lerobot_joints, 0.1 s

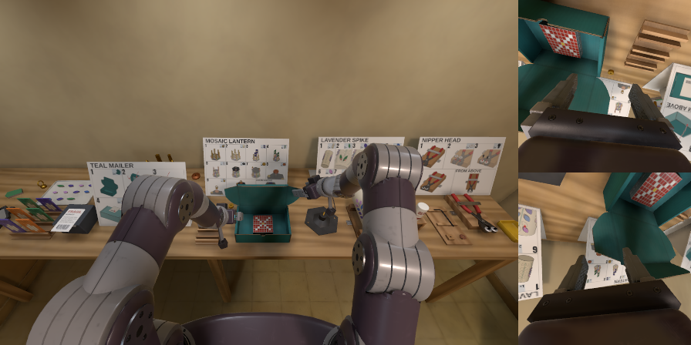R joints 11 43 8 100 -82 -31 44, 597 -175 214, 57 41 -71, -58 82 1, 64. L joints -9 7 64 87 0 -12 7, 500 122 162, 56 -9 -82, 4 100 -8, 94. Torso joints 782. Base. Camera 24 0 861, 72 0 -70, 0 -100 0
{"right_j1.pos": 10.7, "right_j2.pos": 43.1, "right_j3.pos": 8.0, "right_j4.pos": 99.8, "right_j5.pos": -81.5, "right_j6.pos": -31.1, "right_j7.pos": 44.0, "right_grip.pos": 68, "left_j1.pos": -8.7, "left_j2.pos": 6.6, "left_j3.pos": 64.0, "left_j4.pos": 86.7, "left_j5.pos": 0.3, "left_j6.pos": -12.2, "left_j7.pos": 7.5, "left_grip.pos": 100, "t1.pos": 781.5, "forward.pos": 0.0, "left.pos": 0.0, "turn_left.pos": 0.0}

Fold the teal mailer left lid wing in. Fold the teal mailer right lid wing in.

{"right_j1.pos": 10.7, "right_j2.pos": 43.2, "right_j3.pos": 8.0, "right_j4.pos": 99.7, "right_j5.pos": -81.5, "right_j6.pos": -31.0, "right_j7.pos": 44.0, "right_grip.pos": 68, "left_j1.pos": -4.7, "left_j2.pos": 4.2, "left_j3.pos": 65.8, "left_j4.pos": 87.7, "left_j5.pos": 0.1, "left_j6.pos": -19.6, "left_j7.pos": 1.4, "left_grip.pos": 88, "t1.pos": 781.2, "forward.pos": 0.0, "left.pos": 0.0, "turn_left.pos": 0.0}
